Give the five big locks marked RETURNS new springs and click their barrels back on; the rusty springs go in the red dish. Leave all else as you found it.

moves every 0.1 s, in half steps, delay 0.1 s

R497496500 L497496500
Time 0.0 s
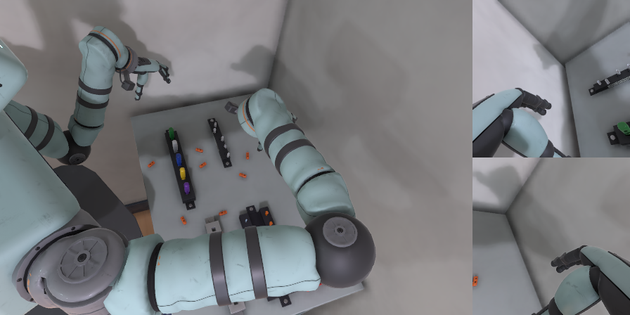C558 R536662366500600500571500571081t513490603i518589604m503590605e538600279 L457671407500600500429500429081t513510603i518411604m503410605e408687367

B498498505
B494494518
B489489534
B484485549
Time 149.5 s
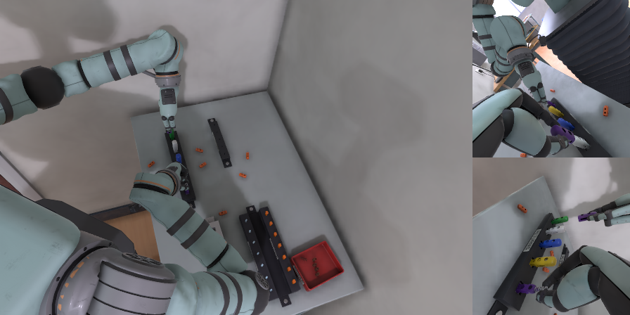C558 R482700350543590503493500600000t512531605i513548605m506536561e519678278 L469684387500600500480500598005t513474605i514450606m506462553e403644378

Rt500501500 L497500499
Rt500499500i500501500
L497498495
Rt500498500i500502500 L503498483500498500500
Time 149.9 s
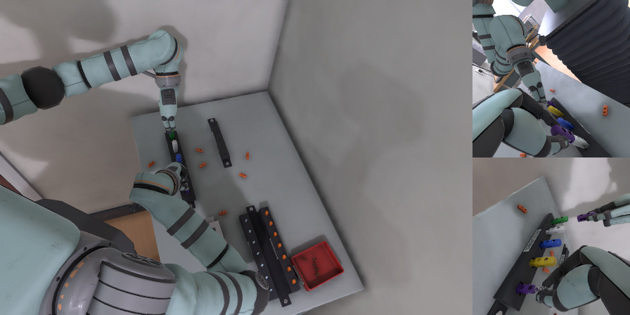C558 R482700350543590503493500600000t513531605i513548606m506536561e519678278 L469685387500600500480500598005t513474605i514450606m506462553e403644378

R496496497t500497500i500503500 L510498466499496498500
R485494496t500493500i499506500 L520502444499492498500
R472492491m500500501 L526504424499488498500
R462490489500498496500 L531504412499486498500
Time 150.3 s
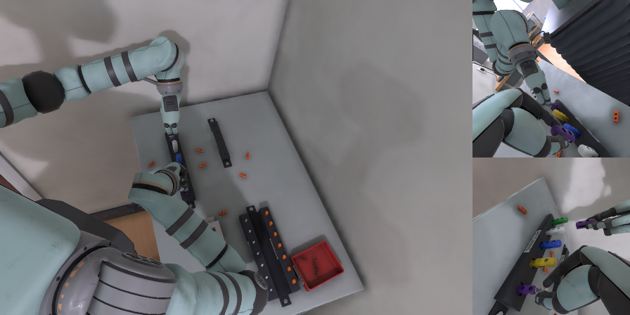C558 R480700350543590503493500600006t512526605i513553605m506536561e516680279 L473685377500600500476500597005t513474605i514450606m506462553e402650376

R455488490502494490500i500502500 L531504408499486498500
R454488491505488482500e474512524 L528504416499486498500
R455490490506482475500e480506527 L526506428499488498500
R456490492504480471500e482504526 L521508446499492498500
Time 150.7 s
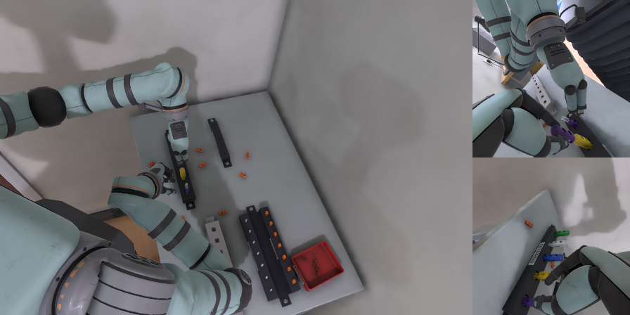C558 R471698348551585509486499599010t512523605i513555605m506536562e509683283 L480687359501600500466500594005t513474605i514450606m506462553e404656371

R458490491504480471500 L514512460499496498500
R464492490505482473500 L507514472
R472494493504486480500 L502512481e506516484
R483494497502492490500 L500506491
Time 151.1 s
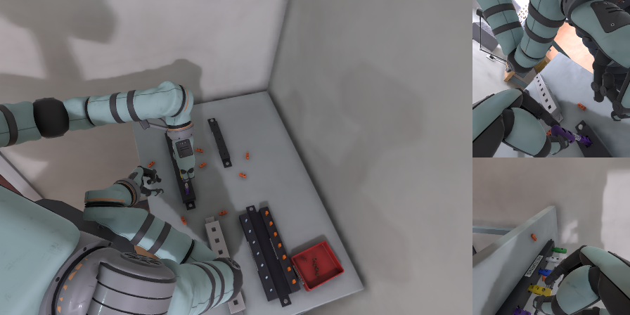C558 R464696347565574519473499596010t512523605i513555605m506536562e506684286 L483690351502600500463501593005t513474605i514450606m506462553e405658368

hold
hold
hold
R499498498 L499502498498506501500
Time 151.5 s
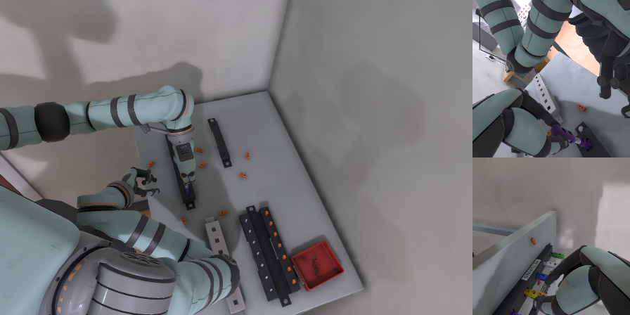C558 R462696347567571522470500595010t512523605i513555605m506536562e505684288 L483691350502600500463501593005t513474605i514450606m506462553e405660366

L499508498499514503500
L499512498
L499516498500504500500
L497516499
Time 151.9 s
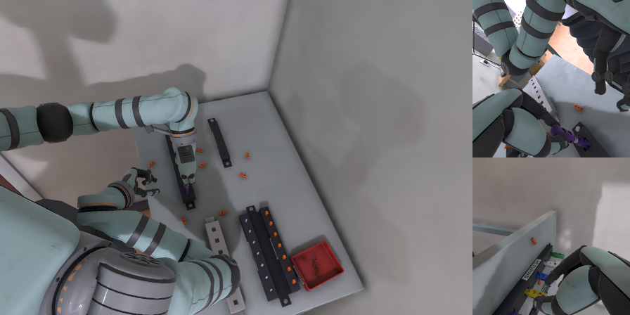C558 R463696347567571522470500595010t512523605i513555605m506536562e505684287 L483694350501600499469501595005t513474605i514450606m506462553e407659365

L497514499
L497514499500500500500
L497510499
L499504498
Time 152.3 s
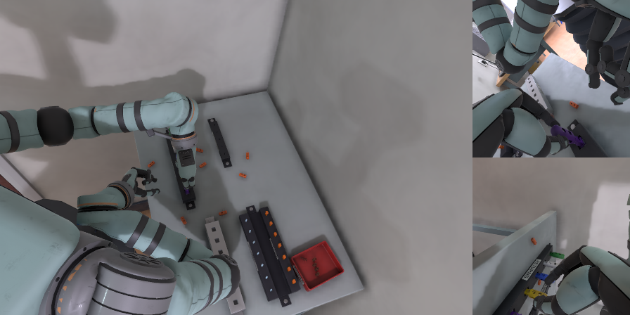C558 R462696347567571522470500595010t512523605i513555605m506536562e505684287 L483698350501600499470501595005t513474605i514450606m506462553e407660364

hold
hold
hold
L496498500t502488496i501511496
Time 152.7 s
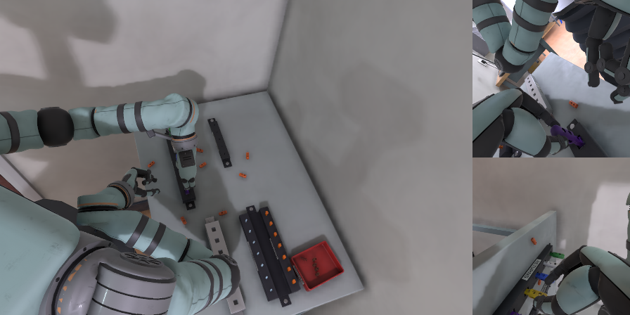C558 R462696347567571522470500595010t512523605i513555605m506536562e505684287 L483698350501600499470501595005t513474605i514451606m506462553e407661364

Lt503479492i503520491m500501501
Lt504470486i505528484
L497500499i506529484
L497504499500498500500t503470486i506529484m500500499
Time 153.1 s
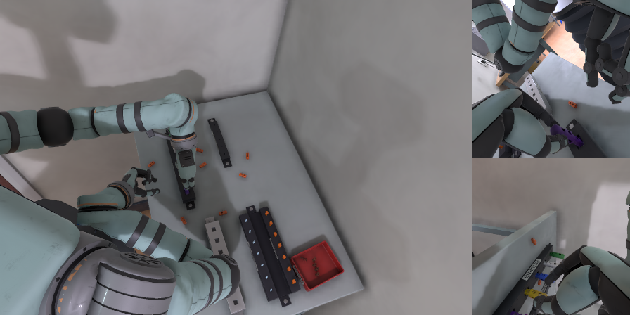C558 R462696347567571522470500595010t512523605i513555605m506536562e505684287 L483698350501600499470501595003t514473604i513451605m506463554e407661364

L497508499500496500500
L498510501500494500500
L498510501500494500500
hold
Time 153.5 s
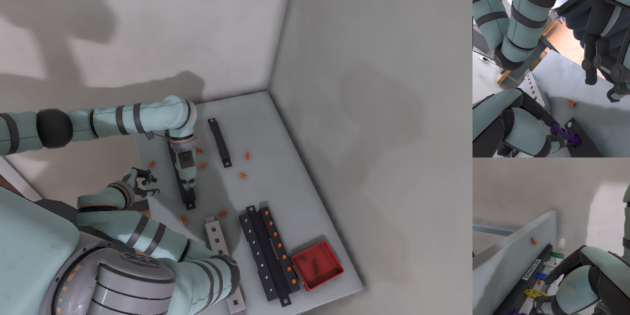C558 R462696347567571522470500595010t512523605i513555605m506536562e505684288 L483700350501600498466502594003t513473604i513451605m506463553e406662363

L497502499
hold
hold
L498506501500502500500
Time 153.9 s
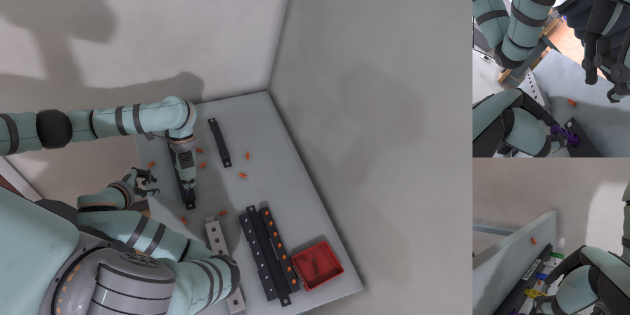C558 R462696347567571522470500595010t512523605i513555605m506536562e505684288 L483700350501600498466502594003t513473604i513451605m506463553e406662363

L498510501500504500500
L498512501
L498516501
L498520501
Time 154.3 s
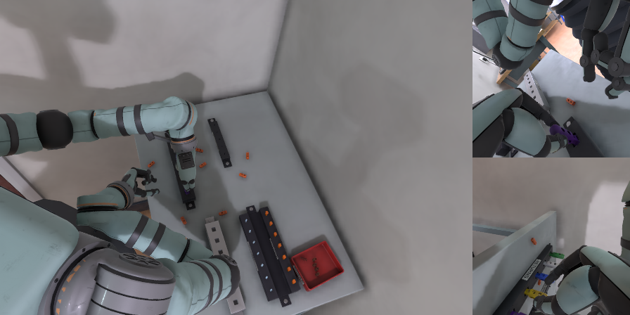C558 R462696346567571522470500595010t512523605i513555605m506536562e505684288 L483701350501600498468502595003t513472604i513451605m506463553e407662363

L496516502
L496516502e498500501
L496514502e499498503
L498506501e500496504
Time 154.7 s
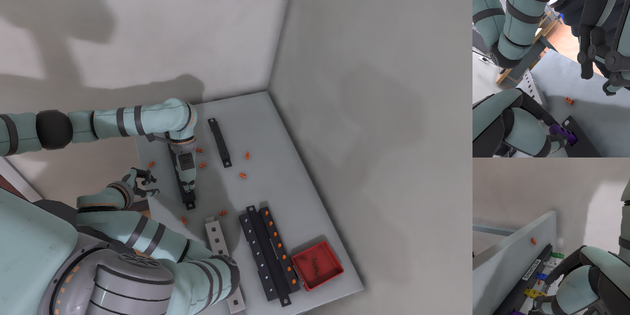C558 R462696346567571522470500595010t512523605i513555605m506536562e505684288 L483702350501600498468502595003t513472604i513451605m506463553e407662363

L498500501e499494507
L498500501e500496504
Le501500502
hold
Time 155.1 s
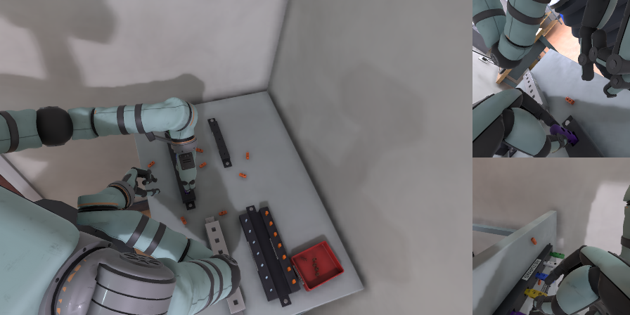C558 R463696347567571522470500595010t512523605i513555605m506536562e505684288 L483702350501600498468502595003t513472604i513451605m506463553e406661364

hold
hold
Lt502477491i504523489
R497496499499498498500 L497504499t500492498i501508498
R490484502499492498500 Lt500501500i500499500
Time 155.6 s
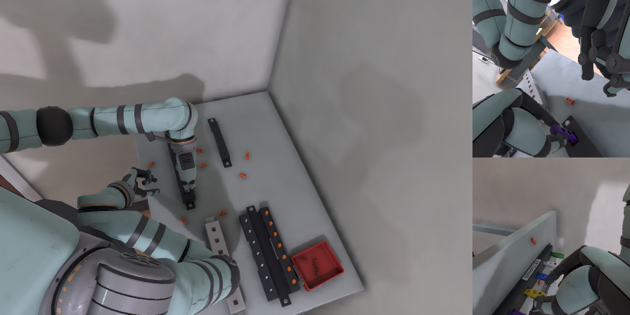C558 R462696347567571522469500595010t512523605i513555605m506536562e505684288 L483702350501600498468502595003t513472604i514451606m506463553e406661364

R480470505500486500500 Lt500501500
R475458508500482500500 Lt500502500i500499500
R471454509500480500500e495490531 L499498498t500502500i500499500
R474460506500482500500 L499484498t500505500i499495500m500500501
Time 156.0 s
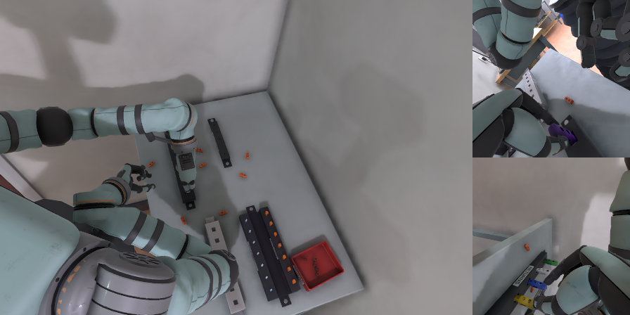C558 R459690348565571527461500592010t512523605i513555605m506536562e504684291 L483703350501600498468502595006t513474604i513448606m506463553e406661364

R481470502502486499500 L497468499t500508500i499490499m500501504
R491484500 L496454500t500506500i500492499
L494446501t500503500i500496499m500501506
L484438503m500500505
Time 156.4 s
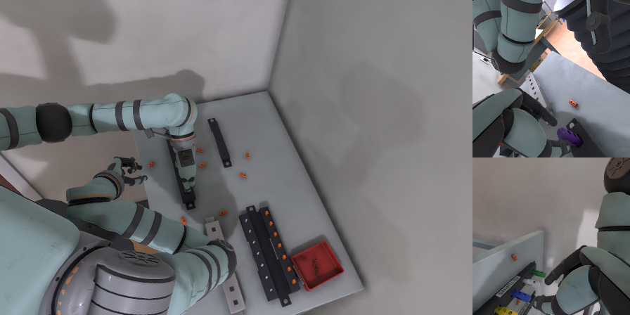C558 R455684349562570534452500587010t512523605i513555605m506536562e503682295 L483697351501600499467502595016t513481605i513441605m506464556e406659366

R497498499 L475430508m500500505
L471432509
L473440508
L480456505
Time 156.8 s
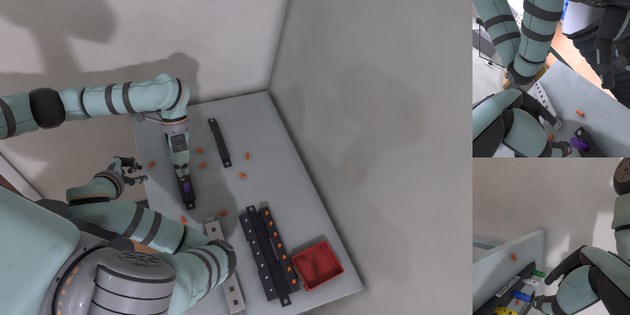C558 R455684349562570534452500588010t512523605i513555605m506536562e503682295 L478681352501600499467501595017t513481604i513440605m506464562e401652375

L487470502
L494484501
hold
hold
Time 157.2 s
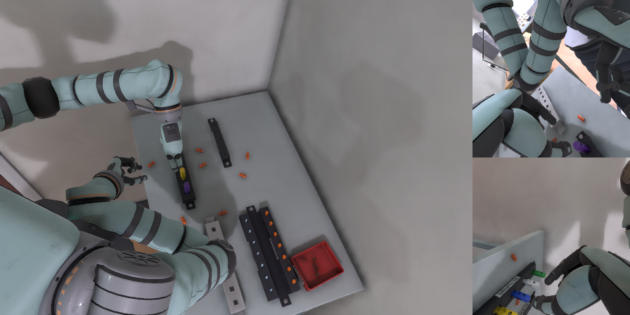C558 R455684349562570534452500588010t512523605i513555605m506536562e503682295 L476676353501600499467502595017t513481604i513440605m506464562e400650376

hold
hold
hold
hold
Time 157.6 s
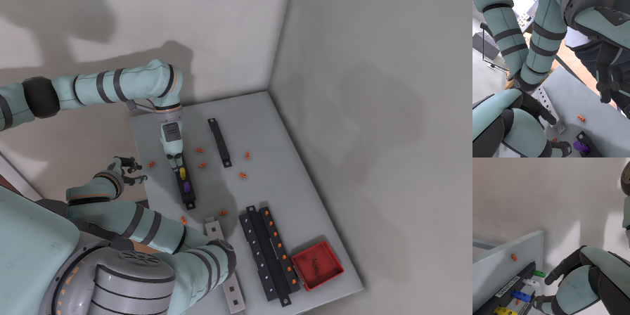C558 R455684349562570534452500588010t512523605i513555605m506536562e503682295 L476676353501600498468502595017t513481604i513440605m506464562e400650376

hold
hold
hold
hold
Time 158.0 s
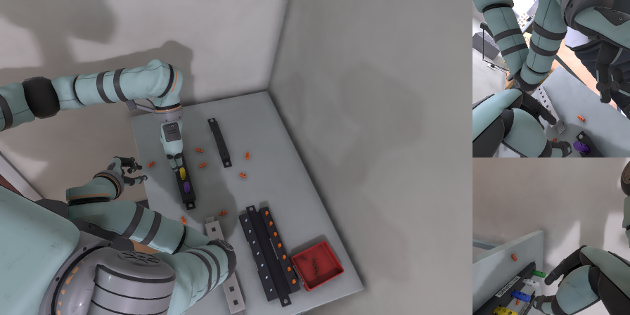C558 R455684349562570534452500588010t512523605i513555605m506536562e503682295 L476676353501600498468502595017t513481604i513440605m506464562e400650376

done
